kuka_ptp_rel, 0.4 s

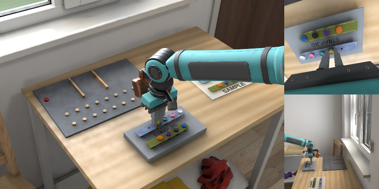R joints -3 -7 121 0 67 20, 553 21 55, 0 0 -100, 30 95 0, 15. Base. Camera 91 809 923, 43 -64 -64, -81 -59 4

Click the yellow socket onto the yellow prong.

PTP_REL {A1 -0.05, A2 0.07, A3 0.16, A4 0.00, A5 -0.18, A6 0.05}
GRIP(30.5)
